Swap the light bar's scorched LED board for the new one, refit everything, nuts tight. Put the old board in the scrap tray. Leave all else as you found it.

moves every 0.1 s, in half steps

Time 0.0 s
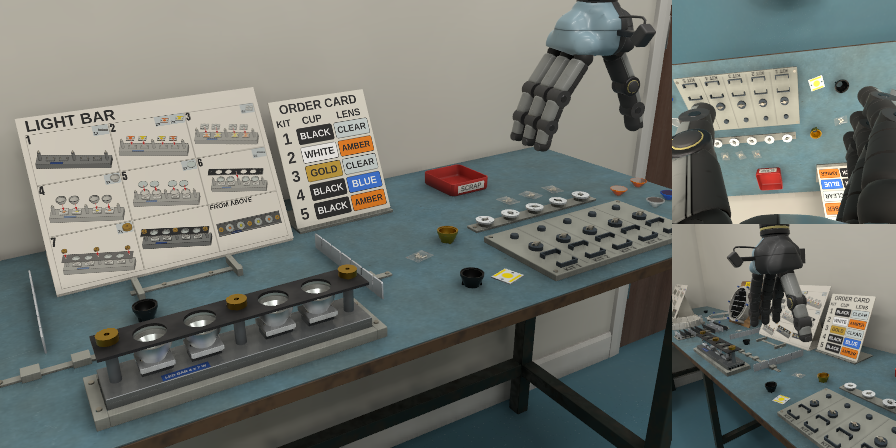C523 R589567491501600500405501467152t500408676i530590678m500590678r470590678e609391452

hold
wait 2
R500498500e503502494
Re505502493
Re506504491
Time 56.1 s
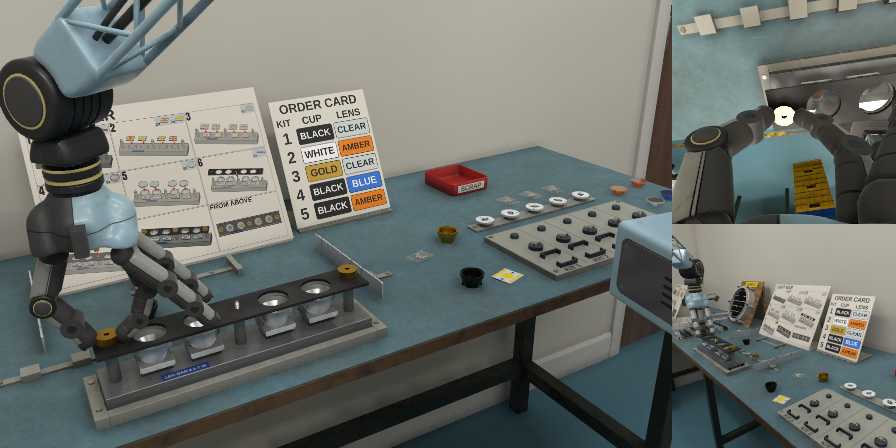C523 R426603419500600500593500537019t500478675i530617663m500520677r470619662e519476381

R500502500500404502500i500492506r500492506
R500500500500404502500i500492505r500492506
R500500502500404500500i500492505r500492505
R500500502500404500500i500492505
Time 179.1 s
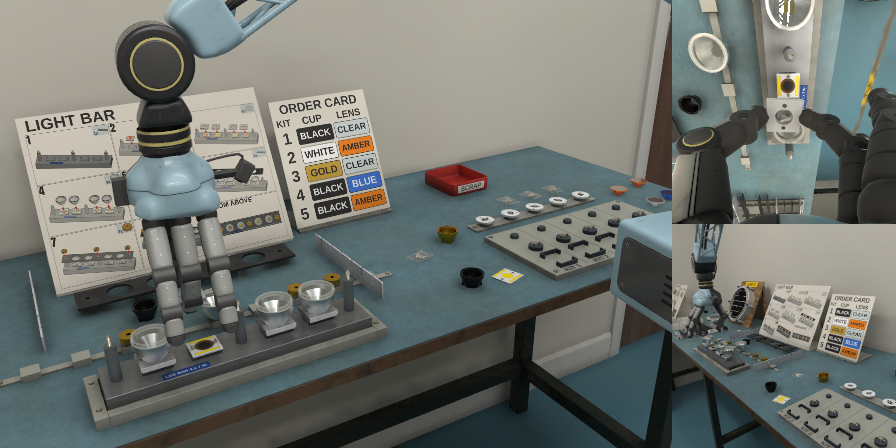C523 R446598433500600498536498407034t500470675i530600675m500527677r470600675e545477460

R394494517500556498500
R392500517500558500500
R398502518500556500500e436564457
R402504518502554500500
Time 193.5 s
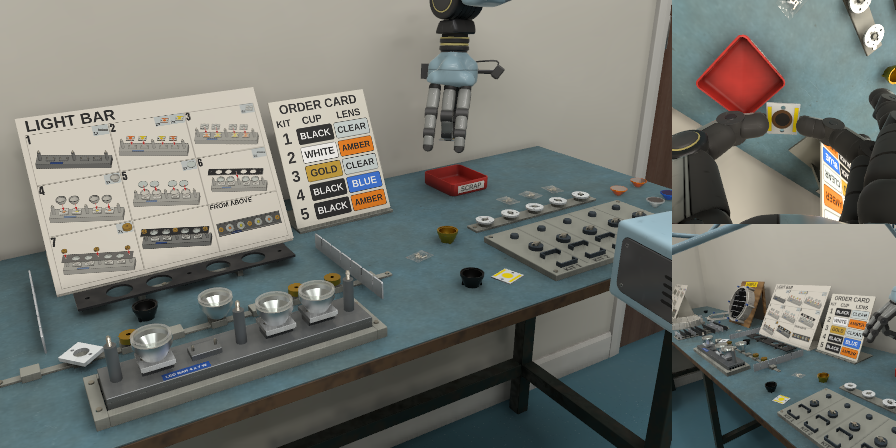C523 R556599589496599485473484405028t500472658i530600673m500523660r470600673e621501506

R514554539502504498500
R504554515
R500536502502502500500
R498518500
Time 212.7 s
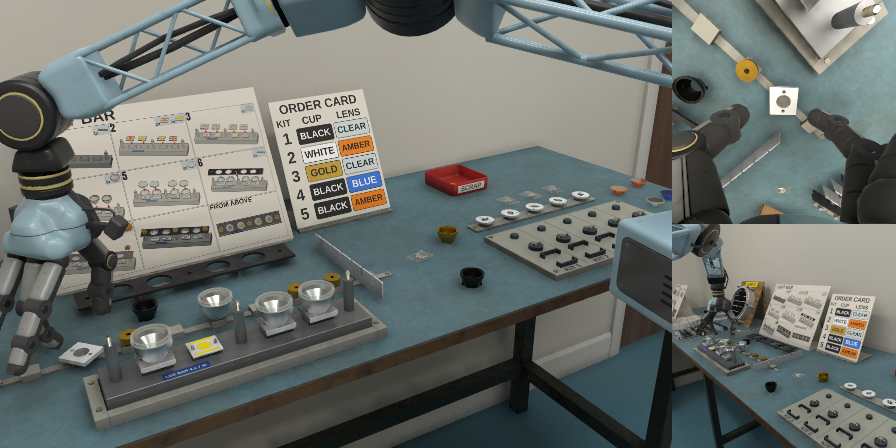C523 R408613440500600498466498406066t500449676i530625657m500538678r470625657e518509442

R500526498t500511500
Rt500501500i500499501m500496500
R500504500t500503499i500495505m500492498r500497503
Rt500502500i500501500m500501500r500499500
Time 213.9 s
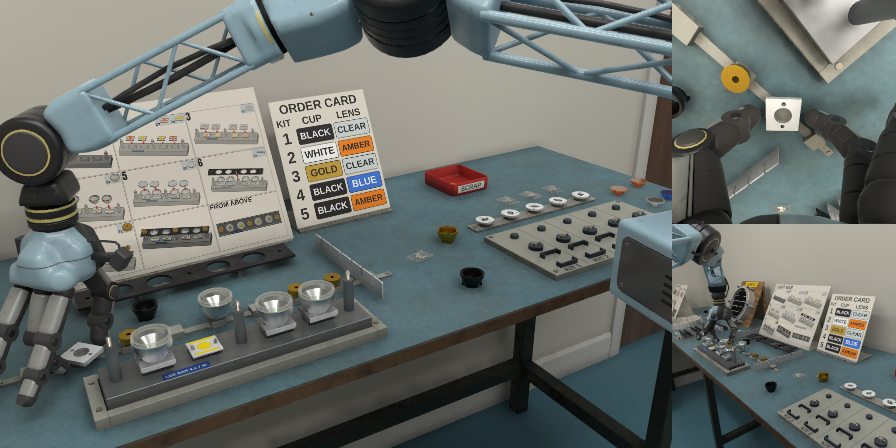C523 R407623440500600498467498406052t500461676i530621660m500536678r470624657e516514441

Rm500501500
hold
Rt500502500i500503497m500499500
Rt500505500m500495500
Rt500508500m500492500
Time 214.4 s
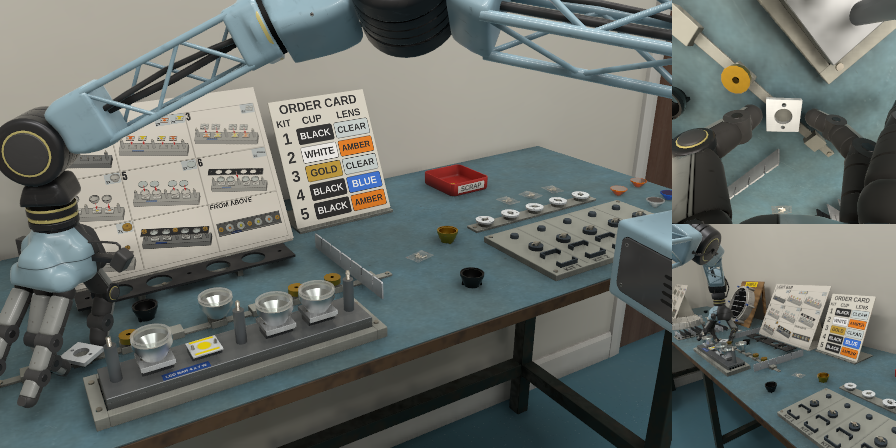C523 R407623440500600498467498406047t500463676i530621660m500534678r470625657e516514441

Rt500511500m500489500
Rt500504499m500495499r500499501
Rt500512497i500501499m500483495r500495505
Rt500520493i500498502m500470488r500493506
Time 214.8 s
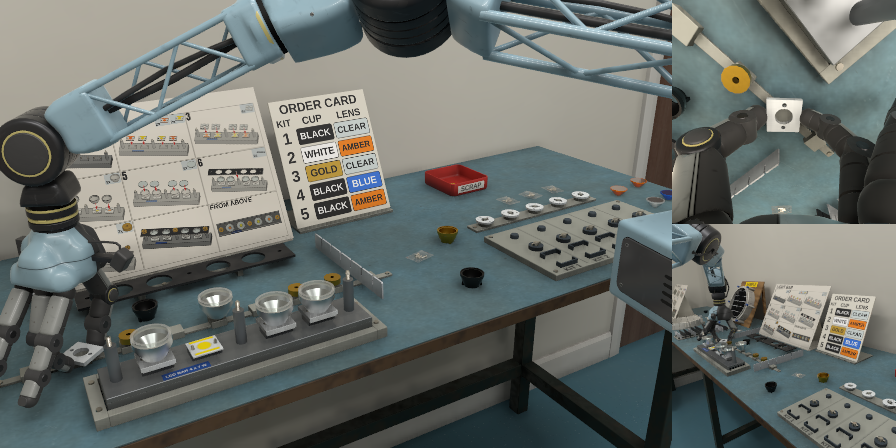C523 R407623440500600498467498406035t500469675i530620661m500528677r470623659e516514441

Rt500526490i500494505m500462483r500493506
R500496500i500493505r500492506
R500478500t500526490i500492506m500462483r500492506
R500454500i500494504r500492506
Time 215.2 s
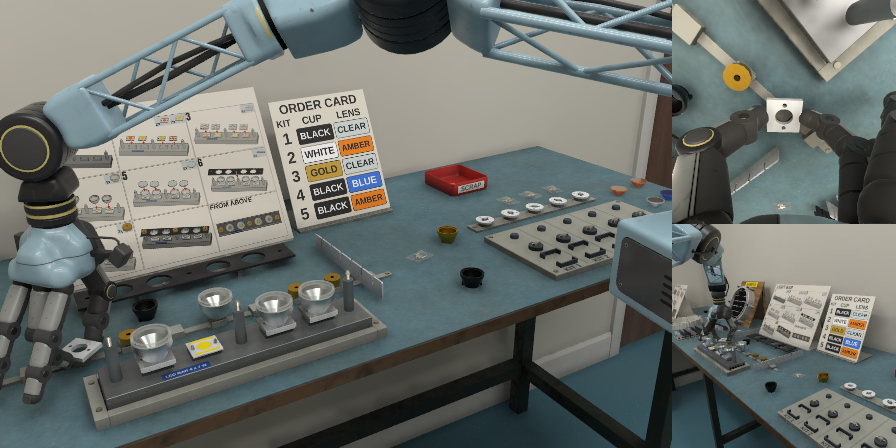C523 R407620440500600498467498406033t500471675i530612668m500527677r470613666e516513441

R502424500i500493504r500492505
R506404501500498500500i500495503r500492505
R525404496500486500500i500494503r500493504
R550418492500474500500i500493504r500493504e545422532
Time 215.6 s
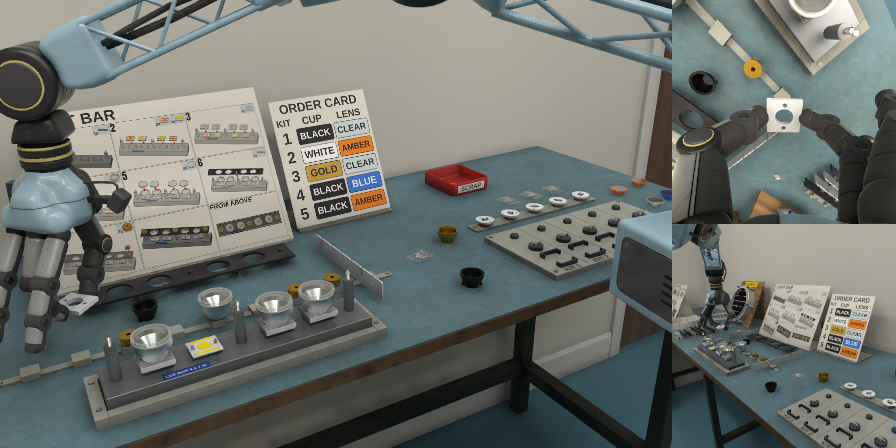C523 R411602439499600498473498404033t500471675i530605672m500527677r470604672e521501442

R577450488500460500500
R595478487500450500500i500494503r500495502
R606494483498442498500
R610498482498440498500r500497501
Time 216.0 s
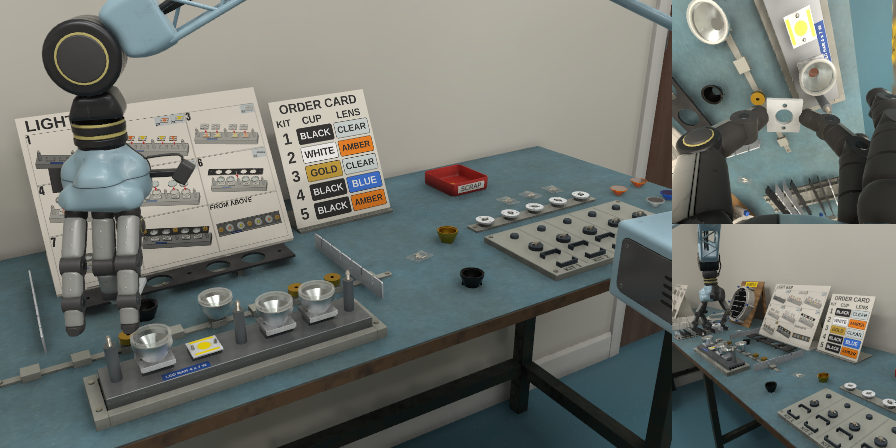C523 R431597436500600498511498401033t500471675i530598675m500527677r470598675e534484452

R606502485498444498500i500497501r500496502
R596504485500450500500
R573522488498460498500e537486532
R552546492498472498500e516512529
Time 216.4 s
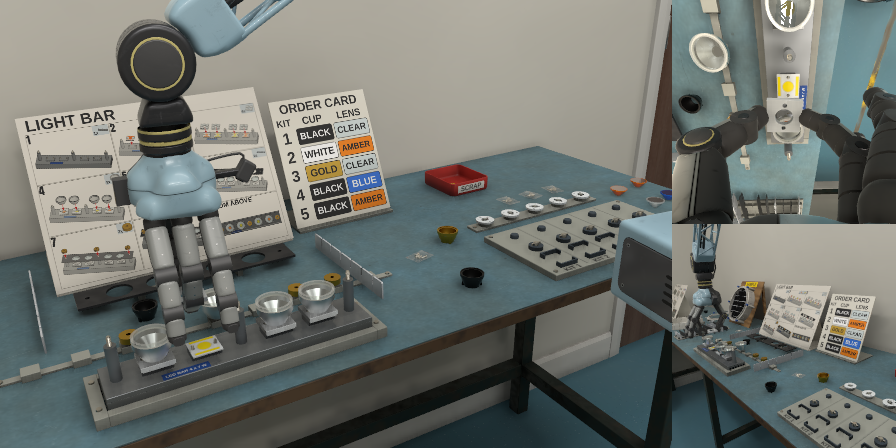C523 R449600433501600498543498410033t500471675i530595676m500527677r470595676e546475459

R527560496498486498500e497526520
R511558498
R502544498
R500534500
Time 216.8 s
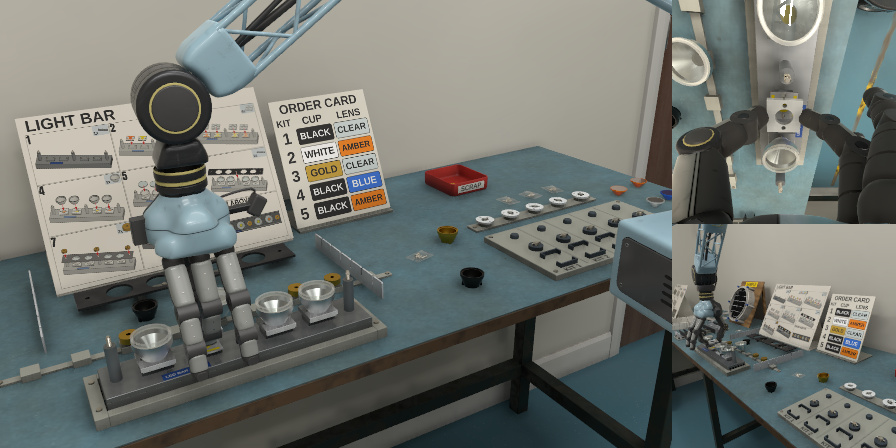C523 R452611432502600498546497411033t500471675i530595676m500527677r470594677e545480462

R500518500
hold
hold
R500504500
R500510500
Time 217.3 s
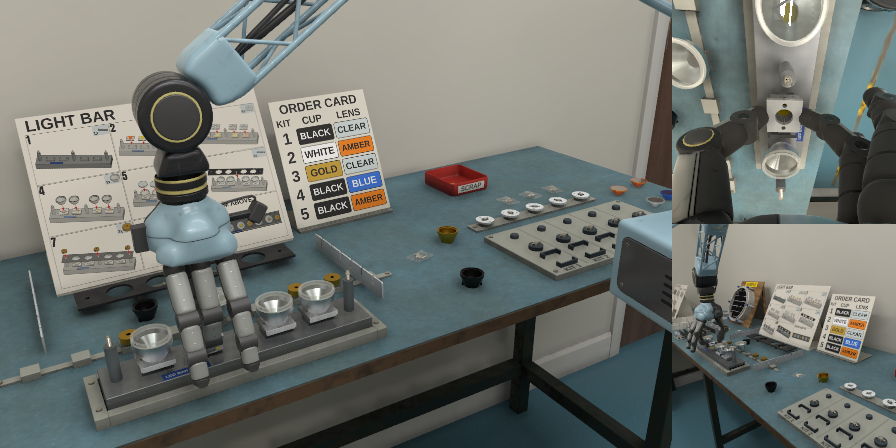C523 R451613432501600498546497411033t500471675i530595676m500527677r470594677e544482462

R500512500
R500512500
R502510500
R502506500
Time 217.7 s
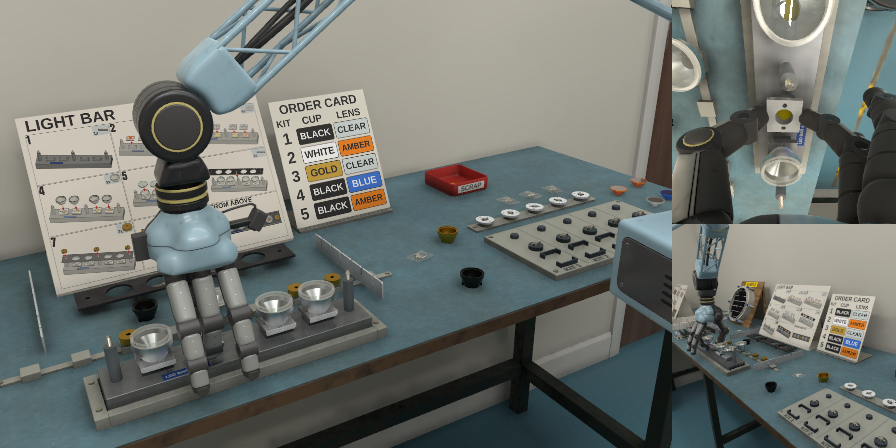C523 R451616432501600498546497411033t500471675i530595676m500527677r470594677e543483462

hold
hold
R500504500
R500508500
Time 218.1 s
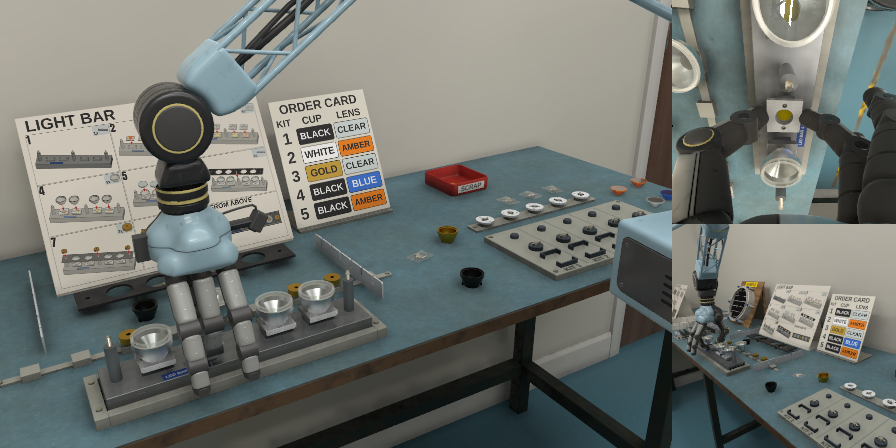C523 R451616432501600498546497411033t500471675i530595676m500527677r470594677e543483462

R500512500
R500514500
R500516500
R502518500
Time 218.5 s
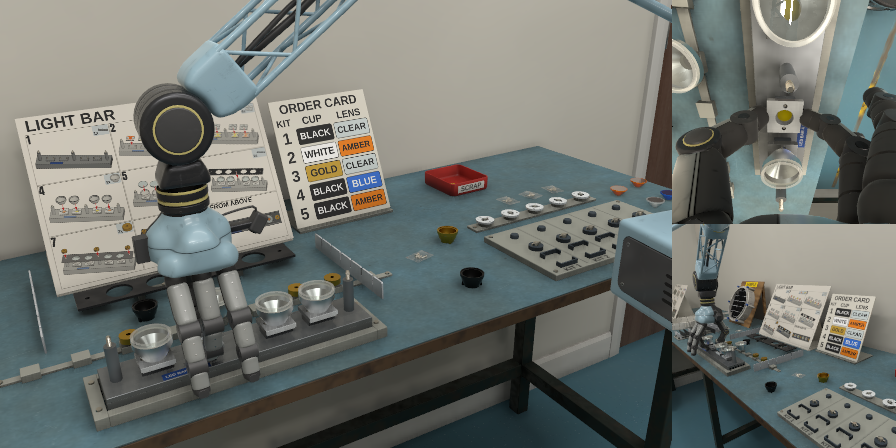C523 R451616432501600498546498411033t500471675i530595676m500527677r470594677e542484462

hold
hold
R500510500
R500506500
R500500500
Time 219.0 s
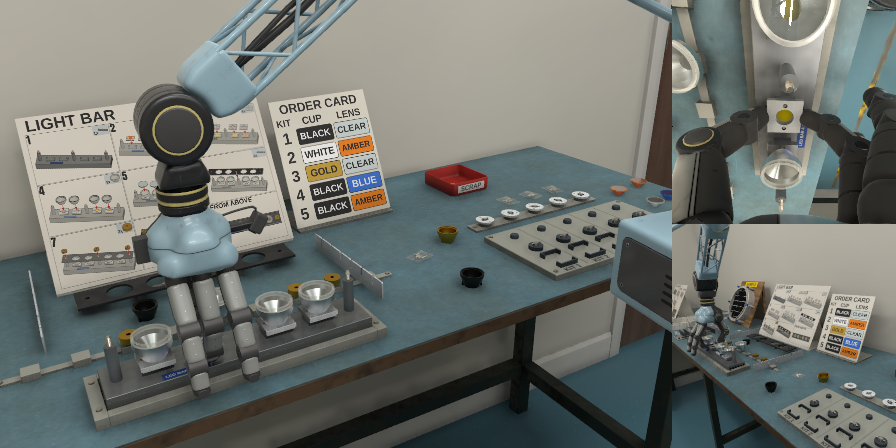C523 R451616432501600498546497411033t500471675i530595676m500527677r470594677e542484462

R502496500
R500496500
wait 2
Rt500513496m500480493
Rt500499500m500499500
Rm500501500
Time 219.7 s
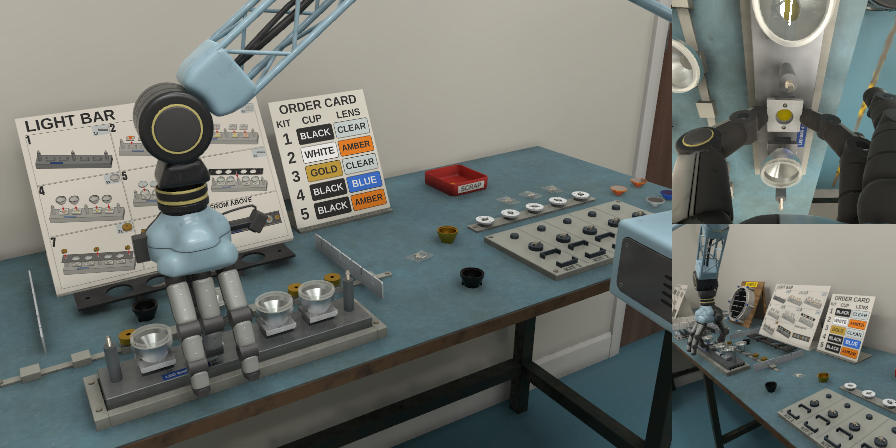C523 R451616432501600498546497411036t500470675i530595676m500529678r470594677e543483462

hold
Rt500500499
Rt500499500m500500499
Rt500495500i500502499m500504500r500502499
Rt500490500i500515492m500509500r500516491
Rt500487501i500517491m500512501r500520488
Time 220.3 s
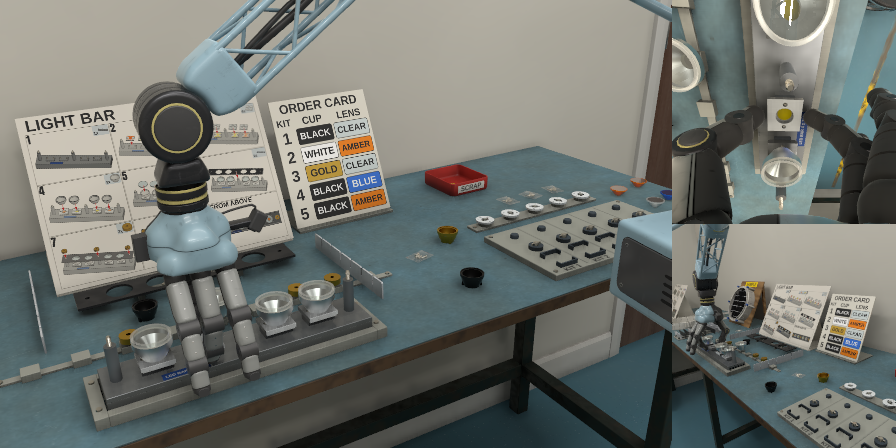C523 R451616432501600498546497411049t500463675i530603672m500535678r470602673e543483462

Rt500490501i500516490r500520488
Ri500516489r500514490
Ri500513490r500511492
R502488500r500507494
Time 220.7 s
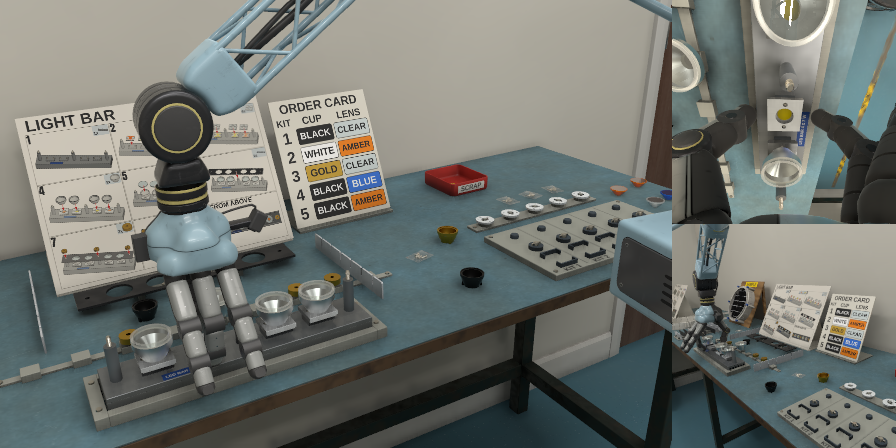C523 R451616432501600498546497411063t500456676i530622660m500542678r470621660e543483462

R502466500i500503497r500505496
R502440502500504500500i500503497
R499418506500510500500
R499422518500530500500i500505496
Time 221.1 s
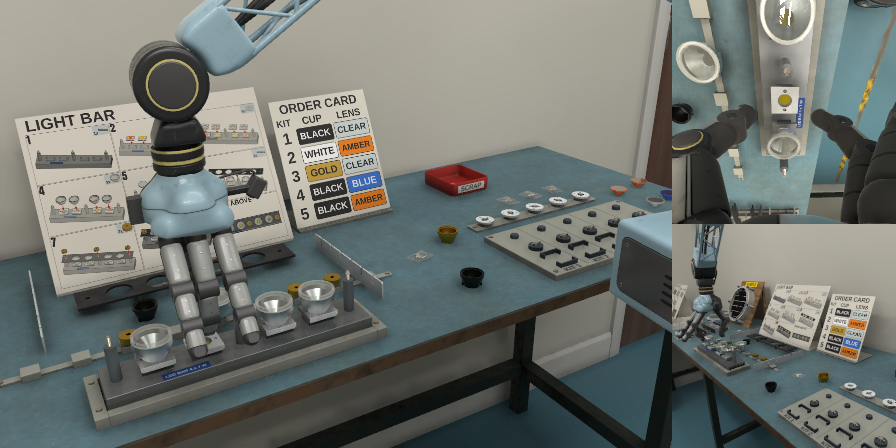C523 R451602433501600498541498409064t500456676i530621660m500542678r470625657e547476461

R499450540500560500500e523468496
R496478560498584498500i500503497
R495492568498596498500
R496494564500596500500
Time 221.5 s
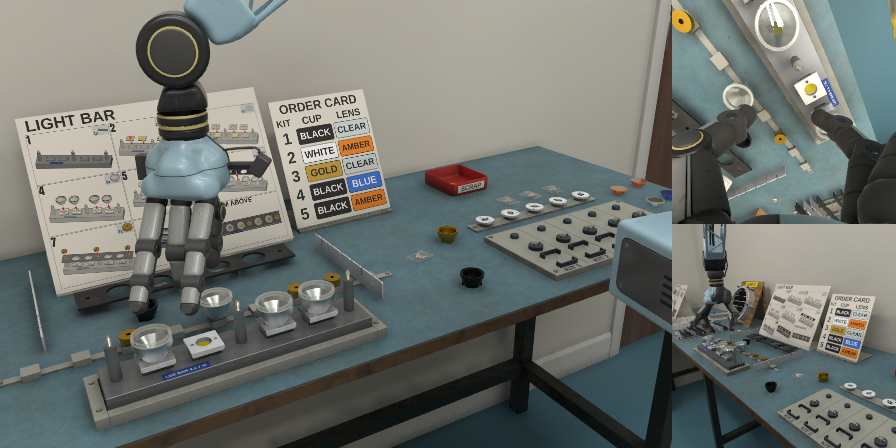C523 R451597446500600497479497402064t500456676i530625657m500543678r470625657e550471459

R498498561500592500500
R499500559500584500500
R498502552500574500500
R497506542500562500500
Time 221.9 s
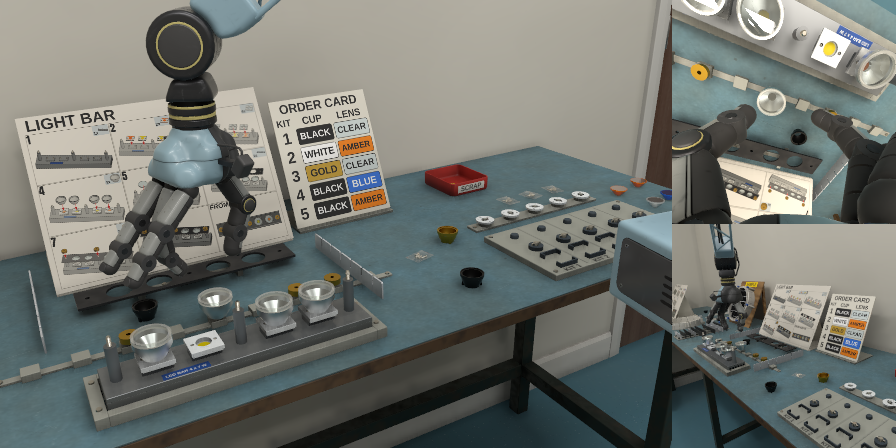C523 R450597457498600498427497432064t500456676i530625656m500543678r470625657e550468456

R498516534500550500500
R500530526500538498500
R501542516500526500500
R500548510502514500500
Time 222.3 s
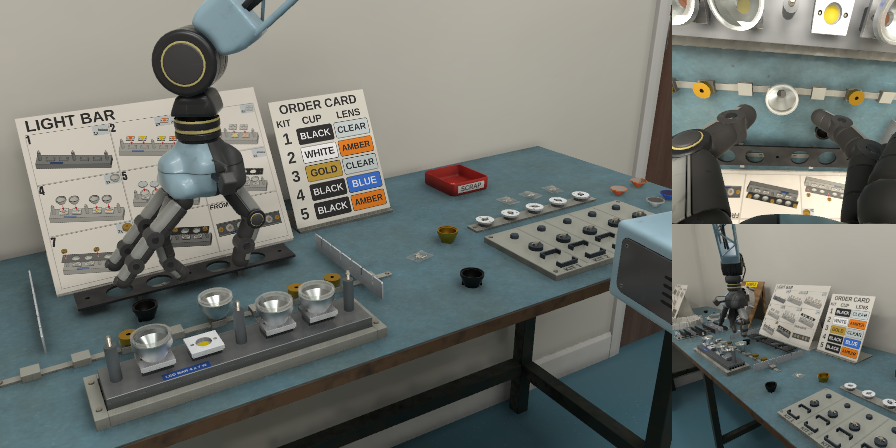C523 R450605462498600498412497453064t500456676i530625656m500543678r470625657e547470456

R499548504
R500536500
hold
hold
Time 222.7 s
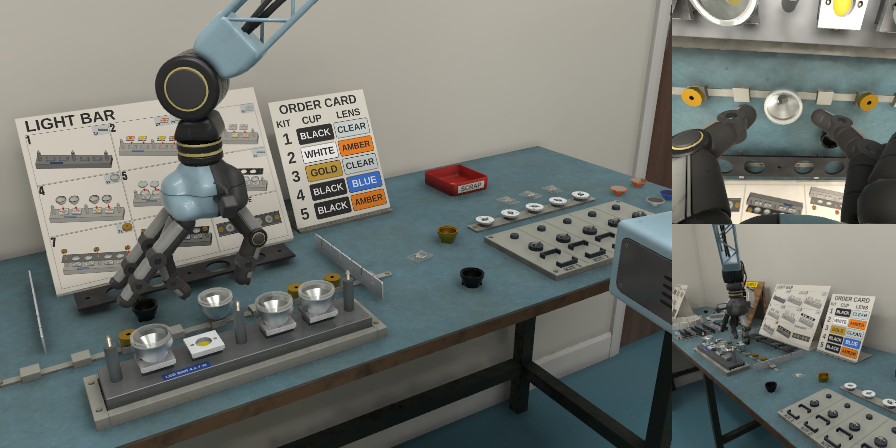C523 R450610463498600499411498454064t500456676i530625656m500543678r470625657e545474456

hold
R500500500
R500508500e501508508
R500524500
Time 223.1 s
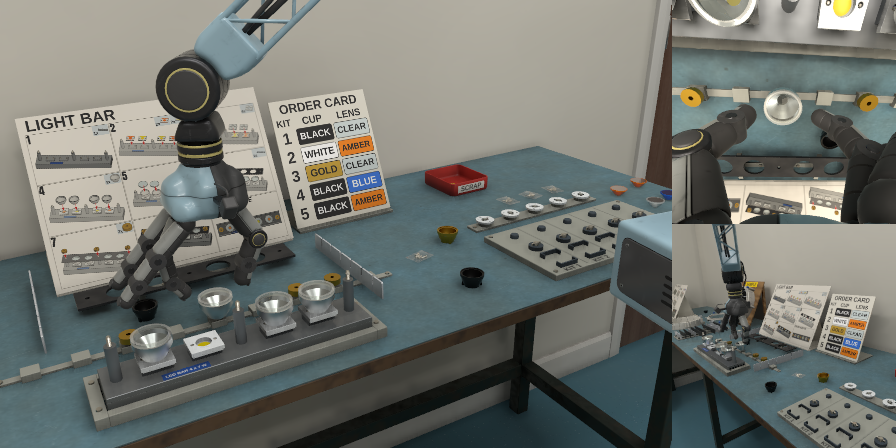C523 R450612462498600499412498453064t500456676i530625656m500543678r470625657e545474456

R500532500
R500530500
R500520500
R500516500
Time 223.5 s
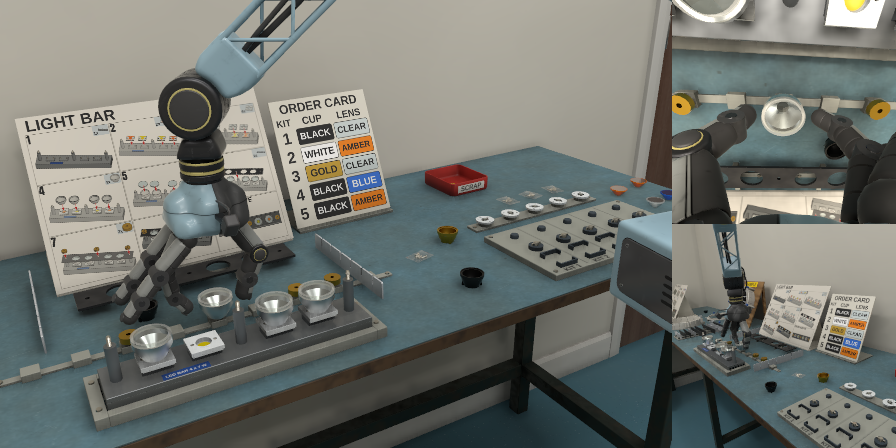C523 R450617463498600499412498453064t500456676i530625656m500543678r470625657e543478457

R500510498
hold
hold
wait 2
Rt500504500m500496500
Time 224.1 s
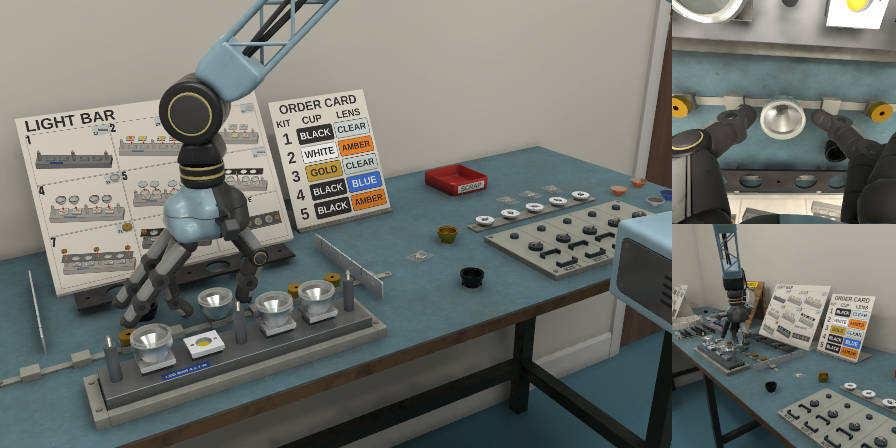C523 R450618462498600499412498453064t500456676i530625656m500543678r470625657e542478457

Rt500507500m500493500
Rt500510500m500490500
Rt500502500i500499501m500497500
Rt500506499i500496503m500492498r500498501
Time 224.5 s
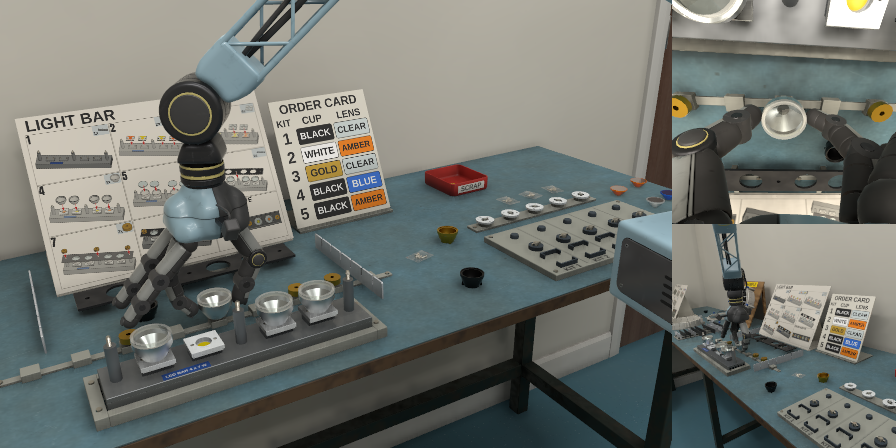C523 R450618462498600499412498453049t500462676i530625657m500535678r470625657e542478457

Rt500502499i500500501m500497499r500500499
Rt500507499i500497502m500491498r500499501
Rt500511498i500494505m500485497r500494505
Rt500512497i500492506m500482495
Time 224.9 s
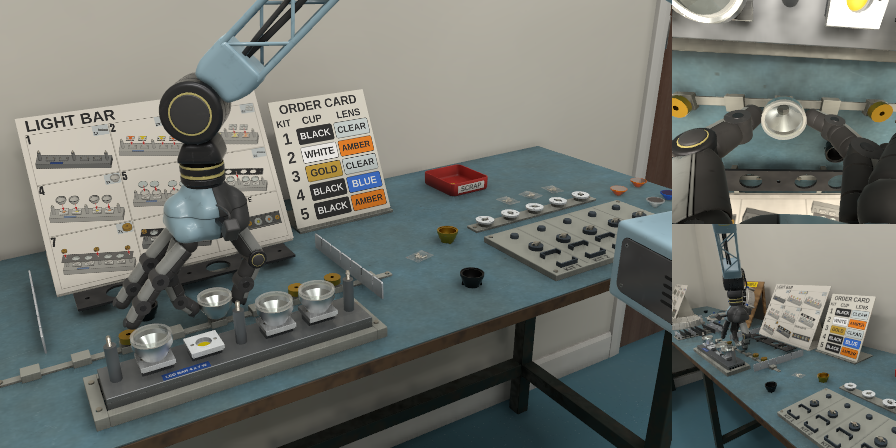C523 R450618462498600499412498453046t500464676i530621660m500533678r470623659e542478457

Ri500492506r500492506
R500488500t500512497i500492506m500482495r500492506
R500468500i500492505r500492506
R502438500i500492505r500492505
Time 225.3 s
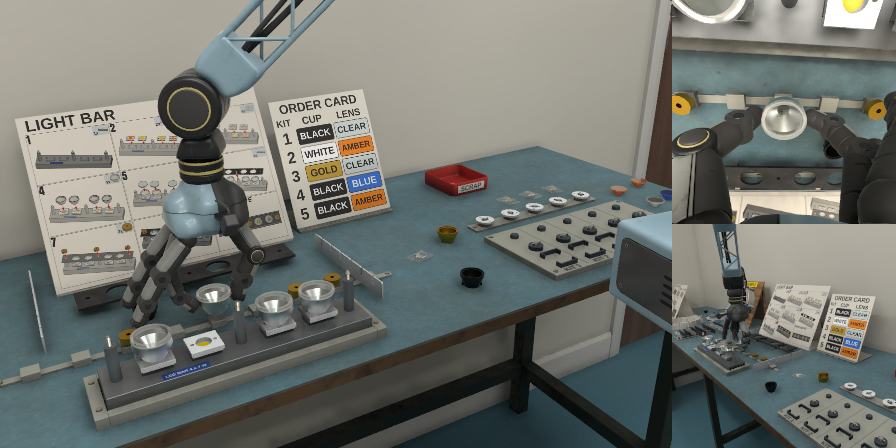C523 R450616462498600499412498453045t500464676i530611667m500533678r470612667e543477457

R502408500i500492505r500492505
R500406486500478500500i500492505r500492505
R502428464500444500500i500492504r500492505
R503458444500416500500i500492504r500492504
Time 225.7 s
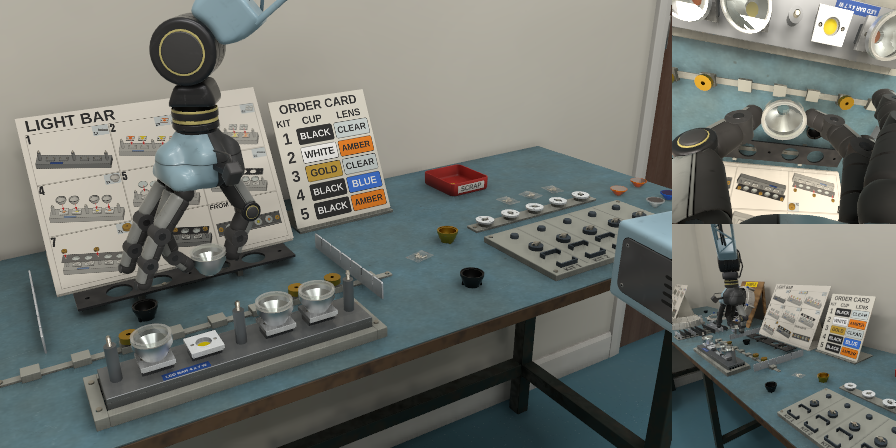C523 R450598459498600499422498438045t500464676i530601673m500533678r470603673e549468455

R505480434500402500500i500493503r500495502
R505492434500398500500
R505498434500400498500r500496501e499520520
R504500438500408500500
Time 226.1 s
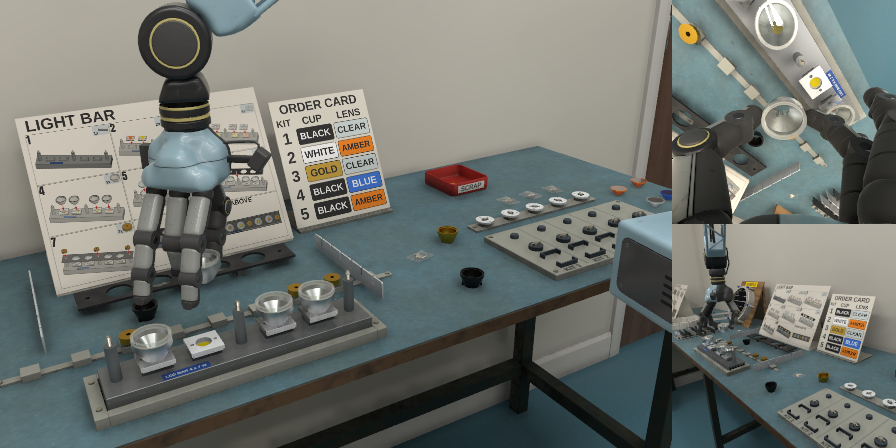C523 R451595445500600498485498401045t500464676i530595676m500533678r470597675e551469458

R503502446500420500500
R503508454498434500500
R502516464500448500500
R502528476500462500500
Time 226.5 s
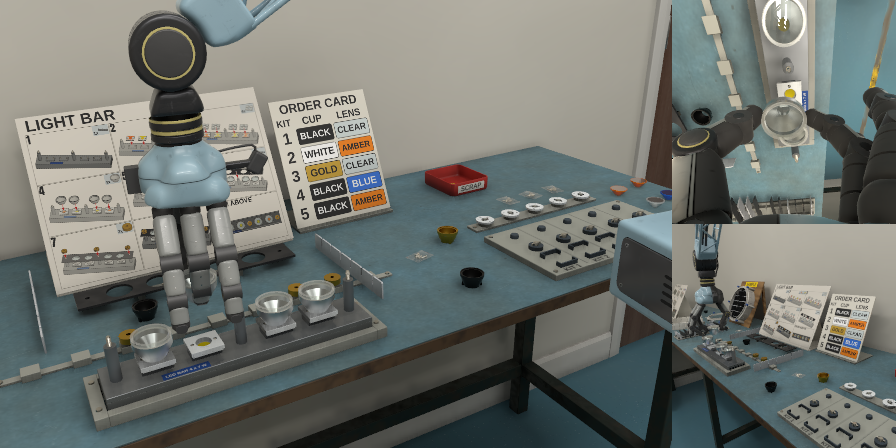C523 R451597435501600498536498407045t500464676i530595676m500533678r470594676e549473460

R501542482498476500500
R501546492500488500500
R502538498
R502522498
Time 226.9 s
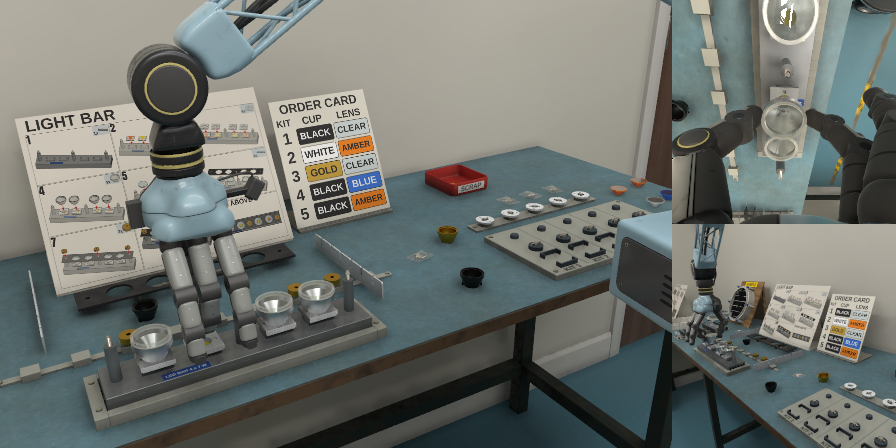C523 R451606432502600498547498412045t500464676i530595676m500533678r470594676e546478461

hold
R500502500
hold
hold
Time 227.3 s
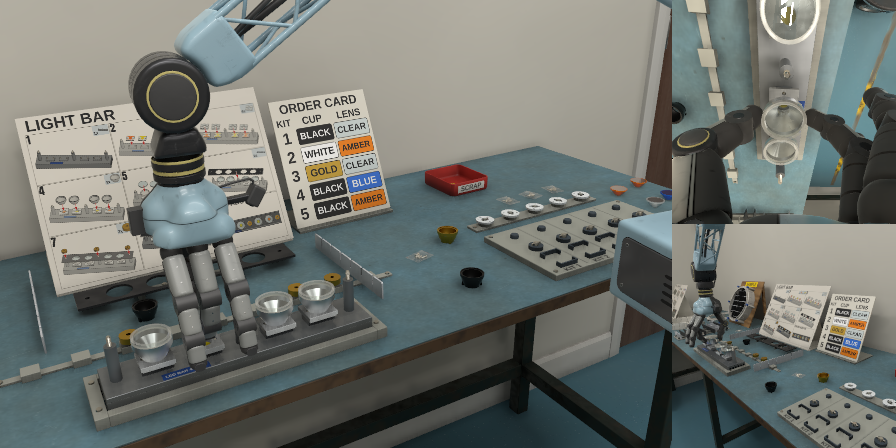C523 R451607432501600498547498411045t500464676i530595676m500533678r470594676e545478461

R500504500
R500508500
R500512500
R500512500
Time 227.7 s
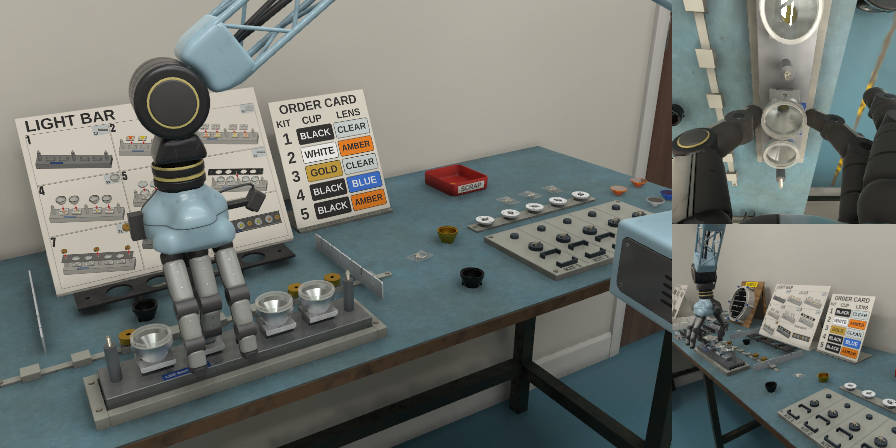C523 R451609432501600498546498411045t500464676i530595676m500533678r470594676e545479461

R502510498
R500508498
R500506500
R500506500
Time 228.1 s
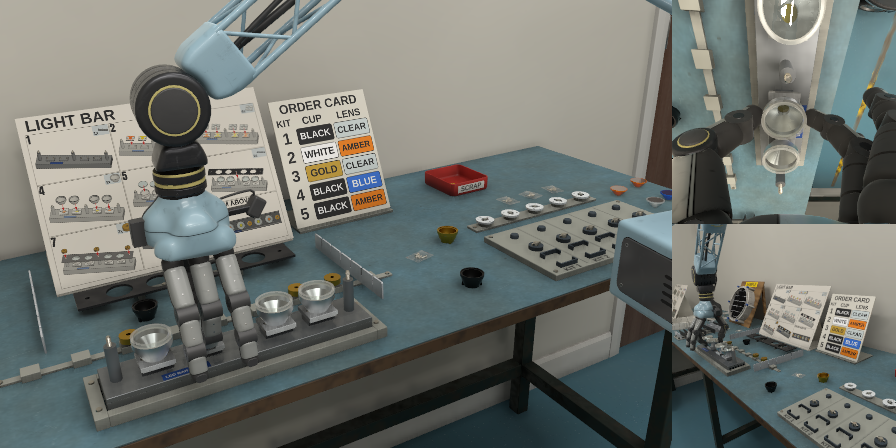C523 R451611432501600498546498411045t500464676i530595676m500533677r470594676e544480461

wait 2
Rt500506499m500491498
Rt500501500m500500501
Rt500499500m500501500
hold
Rt500499500m500500499
Rt500499500i500502499m500501500r500502499
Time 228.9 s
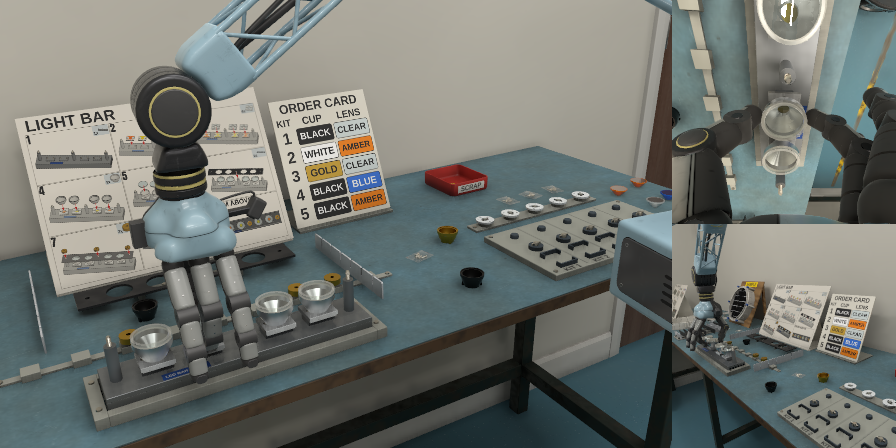C523 R451611432501600498546498411049t500463676i530595676m500535678r470594676e544480461

Rt500495500i500505498m500505500r500506498
Rt500491500i500515492m500509500r500518491
Rt500492500i500517491m500507500r500520489
Rt500496500i500516490r500518488
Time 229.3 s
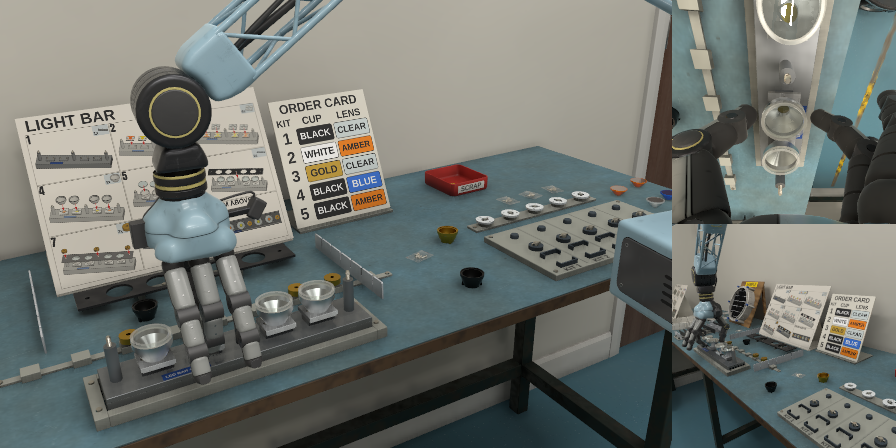C523 R451611432501600498546498411063t500456676i530610668m500542678r470612667e544480461

Ri500514491r500514490
Ri500512491r500510492
R500488500
R500466500i500504496
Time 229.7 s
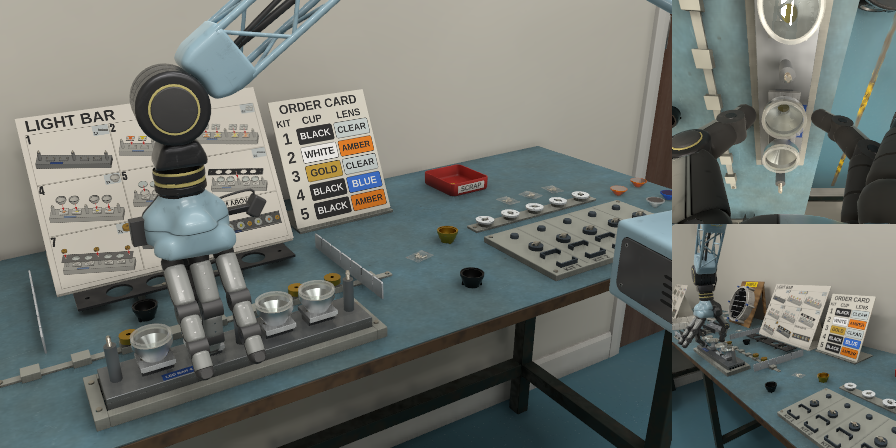C523 R451610432501600498546498411064t500455676i530623658m500543678r470623658e544480461

R505444505e524474504
R514430514r500501499
R522438526
R529458533
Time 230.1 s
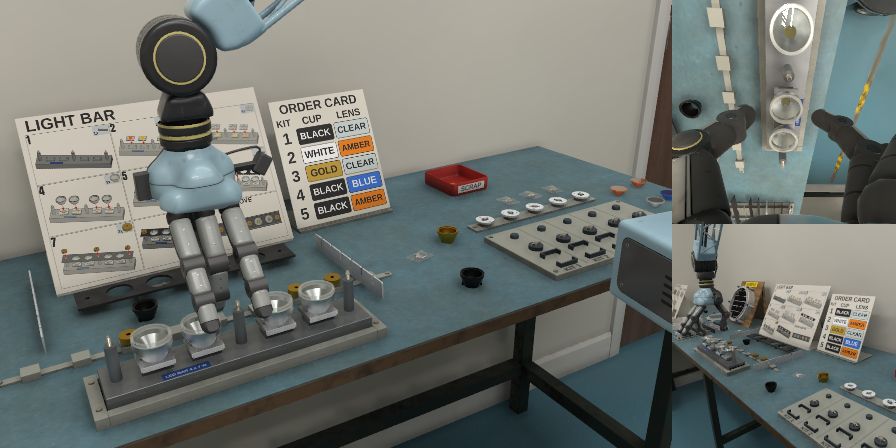C523 R455597436501600499546498411064t500455676i530624657m500543678r470624657e551473462

R526480529
hold
R502498502
hold
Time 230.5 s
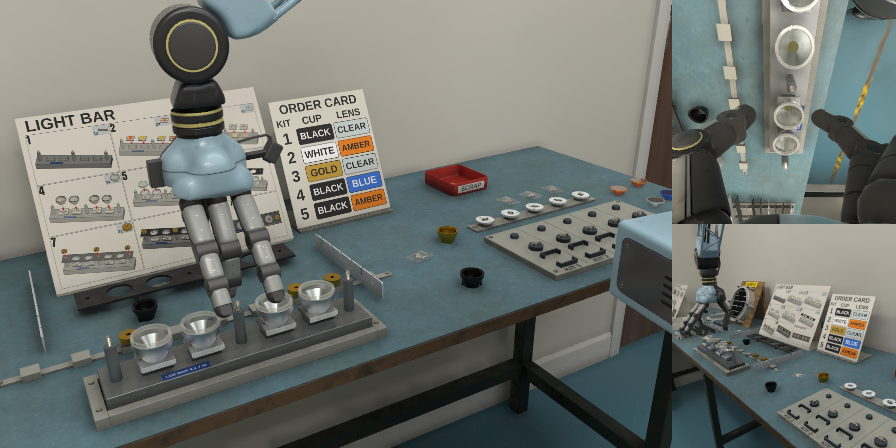C523 R457595438501600498546498411064t500455676i530624657m500543678r470624657e555470464

hold
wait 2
Rt500493503i500496504m500507503r500496504
Rt500477505i500485512m500518504r500485512
Rt500462503i500474518m500535503r500474518
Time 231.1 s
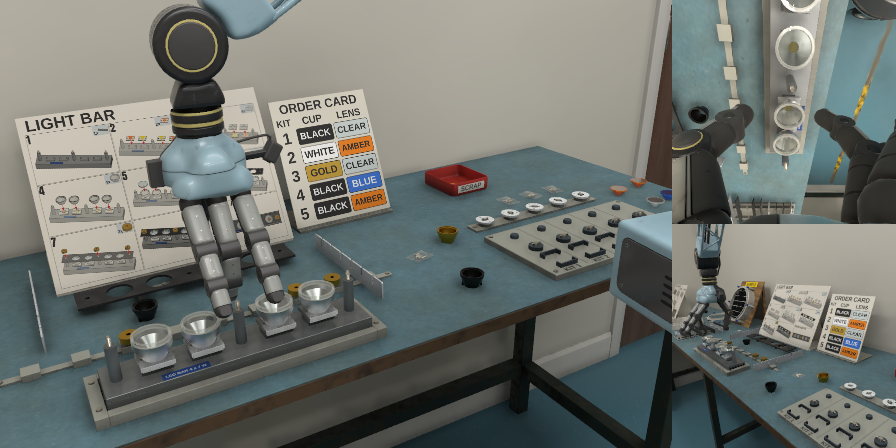C523 R457595438501600498546498411079t500448678i530620661m500550680r470620661e555471464

Rt500460498i500471517m500535499r500475516
Ri500479511m500525497r500479511
Rt500485496m500516496r500488505
hold
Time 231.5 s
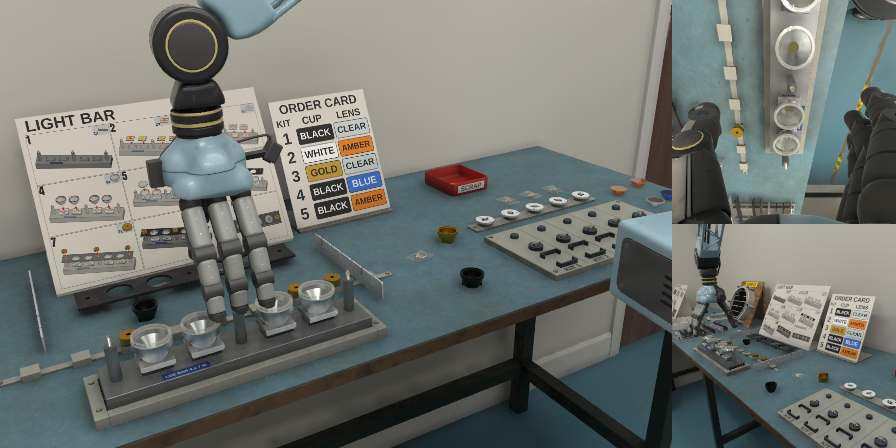C523 R457595438501600498546498411151t500411677i530592678m500585679r470593678e555471464

hold
R490500525t500500499i500497500m500499500r500498500
R477502551t500504499i500494500m500494500r500495500
R470504574t500507500i500492500m500491500r500492500
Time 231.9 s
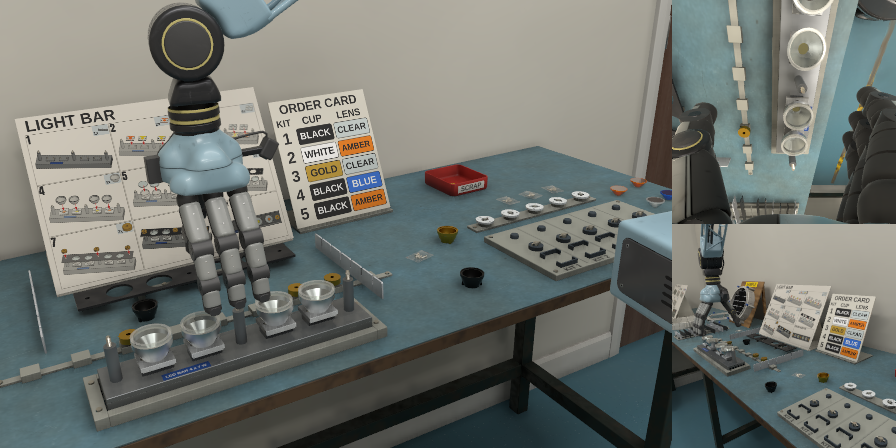C523 R455595444501600498546498411152t500410676i530588678m500587679r470588678e554473465

R464504585t500509500i500491500m500490500r500490500
R461502591t500510500i500490500m500490500r500490500
R460504593t500509499i500489499m500490499r500490499e488548524
R460508593t500507499i500489499m500490499r500490499
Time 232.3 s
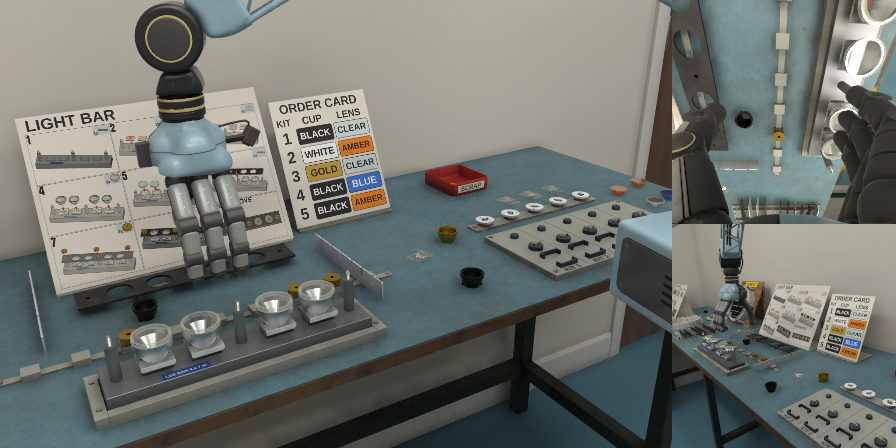C523 R447596462502600498547497412129t500421677i530575678m500574678r470575679e552482470

R460516595t500506500i500490500m500490500r500490500
R461524591t500506500i500490500m500489500r500490500
R461532589t500508500i500489500m500489500r500489500
R464536583t500509500i500488500m500488500r500488500
